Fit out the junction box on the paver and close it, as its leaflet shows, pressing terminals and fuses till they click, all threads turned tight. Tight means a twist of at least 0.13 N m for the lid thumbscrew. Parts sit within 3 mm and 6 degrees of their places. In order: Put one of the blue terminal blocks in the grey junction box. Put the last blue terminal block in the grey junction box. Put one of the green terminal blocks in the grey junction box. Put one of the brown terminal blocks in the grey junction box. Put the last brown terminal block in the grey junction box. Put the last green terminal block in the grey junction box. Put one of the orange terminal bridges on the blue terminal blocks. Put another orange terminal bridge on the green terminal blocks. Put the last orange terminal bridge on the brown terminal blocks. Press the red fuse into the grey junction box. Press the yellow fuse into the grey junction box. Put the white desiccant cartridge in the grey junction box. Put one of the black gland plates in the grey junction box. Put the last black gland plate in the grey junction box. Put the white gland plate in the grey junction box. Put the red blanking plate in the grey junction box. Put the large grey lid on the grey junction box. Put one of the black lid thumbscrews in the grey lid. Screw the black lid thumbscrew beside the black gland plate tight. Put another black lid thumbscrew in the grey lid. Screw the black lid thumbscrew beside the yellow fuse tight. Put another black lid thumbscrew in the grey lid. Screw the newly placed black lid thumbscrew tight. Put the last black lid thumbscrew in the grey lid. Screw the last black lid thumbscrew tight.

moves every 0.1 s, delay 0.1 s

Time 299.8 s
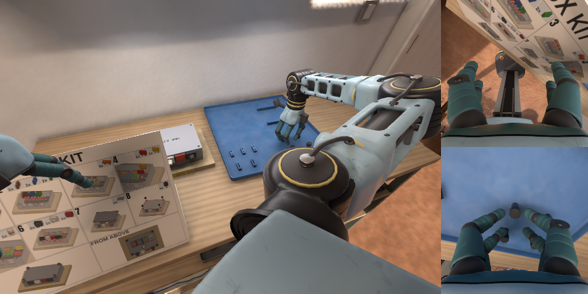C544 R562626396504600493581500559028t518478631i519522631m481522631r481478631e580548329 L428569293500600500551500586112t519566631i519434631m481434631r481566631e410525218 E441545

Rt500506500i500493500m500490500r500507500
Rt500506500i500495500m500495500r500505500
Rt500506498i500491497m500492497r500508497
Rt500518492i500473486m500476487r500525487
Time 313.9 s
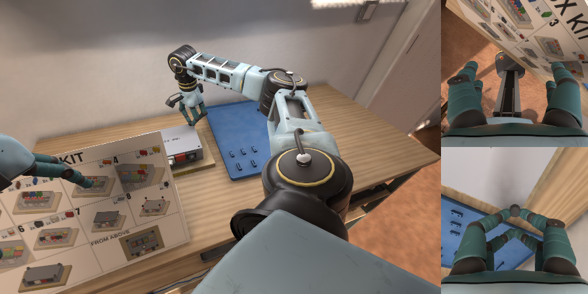C544 R474611404506600506433500575010t519488629i519514630m481505627r481495627e534559357 L429569292500600500551500586112t519566631i519434631m481434631r481566631e411525218 E441545

R503498489500568500500i500462475r500527481
R502498487500576500500i500463475
R500499487500580500500t500524487i500463476m500474482r500526482e497498501
R497499487500581500500
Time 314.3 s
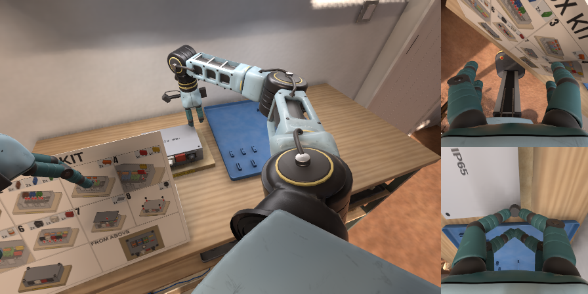C544 R475611401508600501486500599010t518487630i519514630m481505627r481495627e534559357 L428569292500600500551500586112t519566631i519434631m481434631r481566631e411525218 E441545

R495499488500582500500i500464477
R493499489500582500500
R491499491500582500500m500475482r500525482
R490499494500582500500t500524487i500465478m500475483r500525483
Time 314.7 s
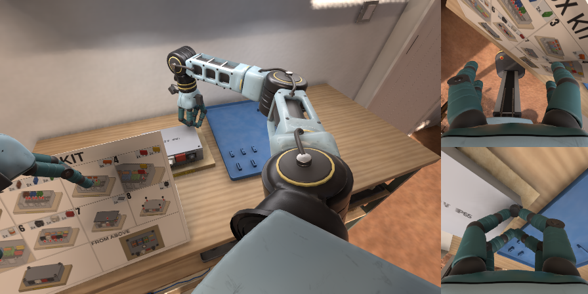C544 R474611398506600495565500576010t518487630i519514630m481505627r481495627e534559357 L428570293500600500551500586112t519566631i519434631m481434631r481566631e411525219 E441545

R489498496500583500500
R489498499500583501500
R489499502500583501500
R490498504500582501500
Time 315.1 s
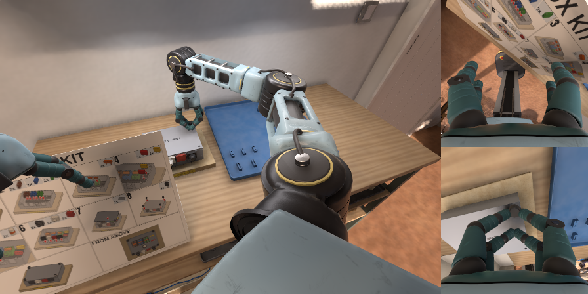C544 R470611396499600492599500488010t518487630i519514630m481505627r481495627e534560357 L429570293500600500551500586112t519566631i519434631m481434631r481566631e411525219 E441545

R491498506500582500500
R493498508500582500500
R496499510500582500500
R498499511500583500500t501523488i499465478r500524484
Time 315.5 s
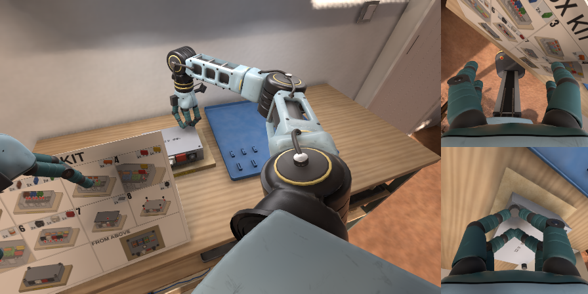C544 R466611398493600495556500417010t518487630i519514630m481505627r481495627e534560357 L429570292500600500551500586112t519566631i519434631m481434631r481566631e411525218 E441545

R501498511500583500500e499499500
R504498511500583500500e500497500
R506498510501582500500
R509498508500582500500
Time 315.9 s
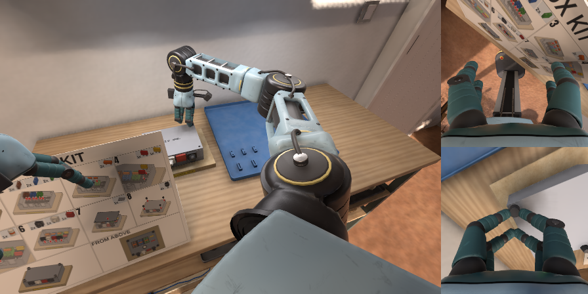C544 R466611401492600501483499402010t518487630i519514630m481505627r481495627e534560357 L429570292500600500551500586112t519566631i519434631m481434631r481566631e411525218 E441545

R511498507500582500500
R512498504500582500500
R513498502500580499500i499466479m500476484
R512498500500572499500
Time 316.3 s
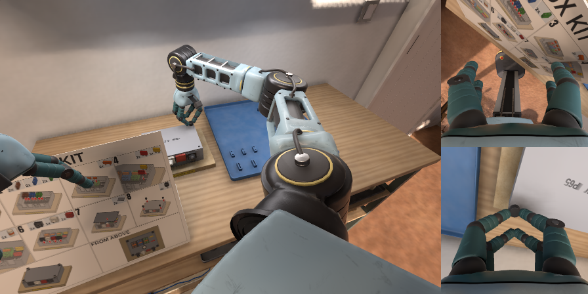C544 R468611405496600507409499459011t518487630i519514630m481505627r481495627e534560356 L429569292500600500551500586112t519566631i519434631m481434631r481566631e411525218 E441545

R511498498500561499500t501517492i499473486m500481489r500519489
R507498497500541500500t500506498i500490496m500493497r500507497
R504498497500523500500t500499500i500501500m500501500r500499500
Rt500497500i500503500m500503500r500497500
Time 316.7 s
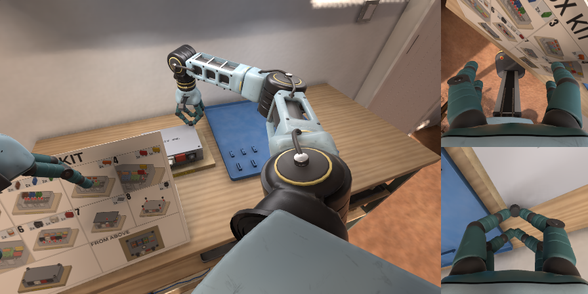C544 R471611405501600508401500516011t518487630i519515630m481505627r481494627e533560357 L429569292500600500551500586112t519566631i519434631m481434631r481566631e411525218 E441545

R501499498t500496500i500503500m500503500r500497500
hold
hold
Rm500506501r500495501
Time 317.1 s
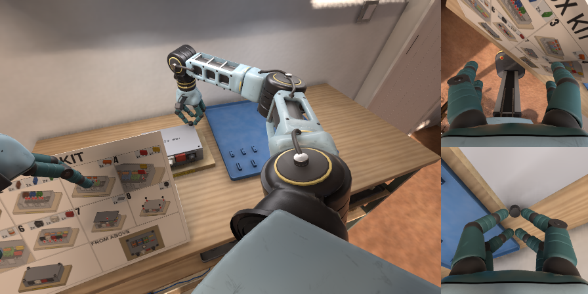C544 R471611405502600508403500524019t518483630i519518631m481509628r481491628e533560357 L429569292500600500551500586112t519566631i519434631m481434631r481566631e411525218 E441545

R500499499500497500500t500496500i500504500m500511502r500489502
R498499499500483500500t500495501m500512503r500489503
R495499499501466500500r500491502
R492498498501446500500m500506502r500494502
R490498496501433500500
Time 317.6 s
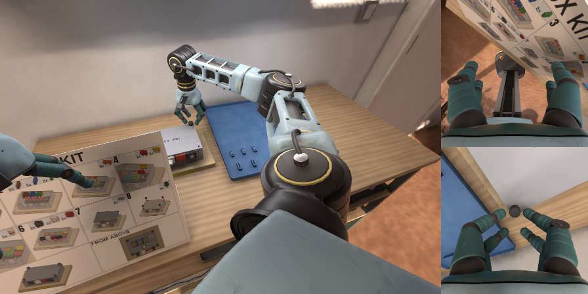C544 R471611405501600508401500511027t518478631i519522631m481519630r481481630e533560357 L429569292500600500551500586112t519566631i519434631m481434631r481566631e411525218 E441545

R490498494500424500500
R490499492500421500500
R492499490500419500500
R494499488500418500500
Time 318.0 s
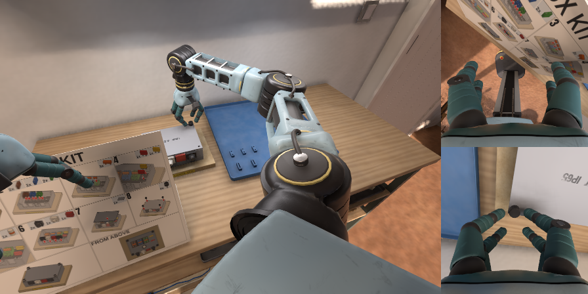C544 R467611404495600506419500441028t518478631i519522631m481522631r481478631e533560357 L429569292500600500551500586112t519566631i519434631m481434631r481566631e411525218 E441545

R496499487500418500500e499497500
R499499486500418500500
R501499487500419501500
R504498487500419501500
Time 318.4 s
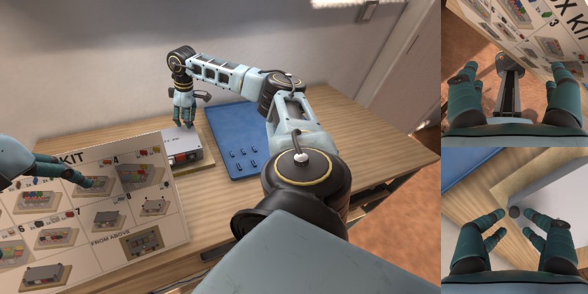C544 R466611401492600500493500400028t518478631i519522631m481522631r481478631e533560357 L429570292500600500551500586112t519566631i519434631m481434631r481566631e411525218 E441545

R506498488500418501500
R508499489500418500500
R510499491500418500500
R511499493500418500500
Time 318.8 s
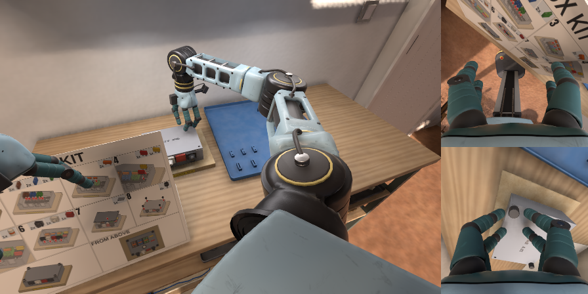C544 R467611397494600494571500430028t518478631i519522631m481522631r481478631e533560357 L429570292500600500551500586112t519566631i519434631m481434631r481566631e411525218 E441545

R512499496500418500500
R513499499500418500500
R513499501500419500500
R512499504500419500500
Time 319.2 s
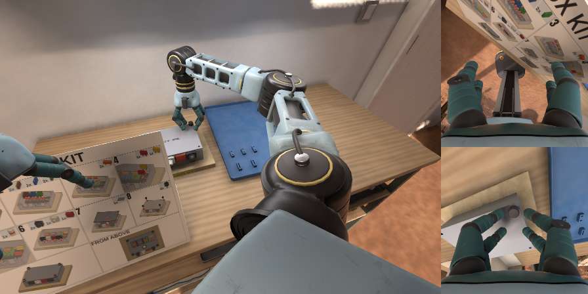C544 R471611396501600492600500509028t518478631i519522631m481522631r481478631e533560357 L429570292500600500551500586112t519566631i519434631m481434631r481566631e411525218 E441545

R510499506500419500500
R508499508500418500500
R506499509500418500500
R504499510500418500500
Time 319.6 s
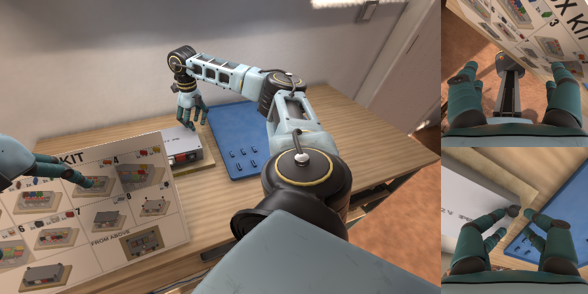C544 R474611398507600495558500581028t518478631i519522631m481522631r481478631e533560357 L429570292500600500551500586112t519566631i519434631m481434631r481566631e411525218 E441545

R501498510500418500500
R499498511500420500500t500501500m500499500r500501500e497497501
R497499509500428500500t500504499i500495499m500493498r500506498e497497501
R496499507500440500500t500502500i500498501m500499500r500502500e498498500
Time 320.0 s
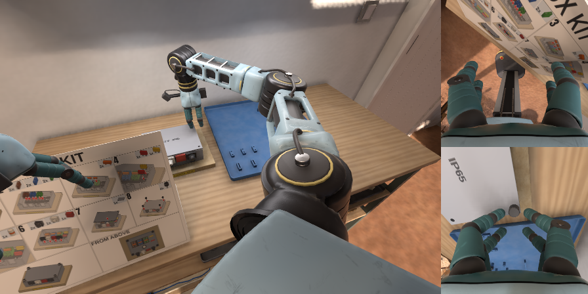C544 R475611402508600502475500597028t518478631i519522631m481522631r481478631e533559357 L429570292500600500551500586112t519566631i519434631m481434631r481566631e411525218 E441545

R497499504501459500500t500505499i500494499m500493498r500507498e500497500
Rt500499501i500501501m500502501r500498501e499500500
Rt500499500
Rm500503501r500497501
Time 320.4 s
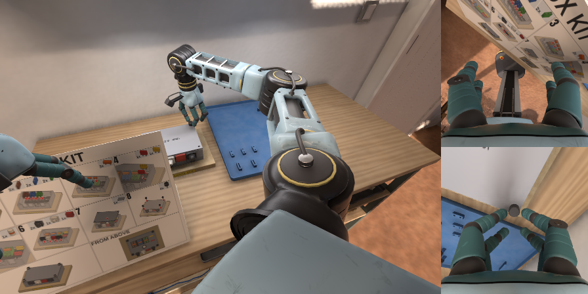C544 R473611404506600506430500571020t518482631i519518630m481517630r481483630e533558357 L429570292500600500551500586112t519566631i519434631m481434631r481566631e411525218 E441545

R500499498500499500500
hold
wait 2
R501500498i500498500m500499500r500501500
R500501498t500505498i500491497m500491497r500509497
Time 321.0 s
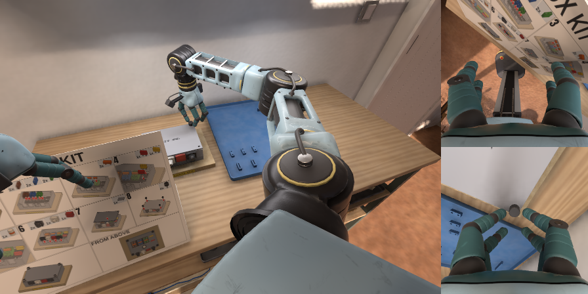C544 R473611404506600506428500569025t518480631i519520631m481520631r481480631e533559357 L429570292500600500551500586112t519566631i519434631m481434631r481566631e411525218 E441545

Rt500504500i500495500m500495500r500505500
Ri500495500m500495500r500504500
Rt500502501i500502501m500498501r500502501
R501499498t500504501m500497501r500503501
hold
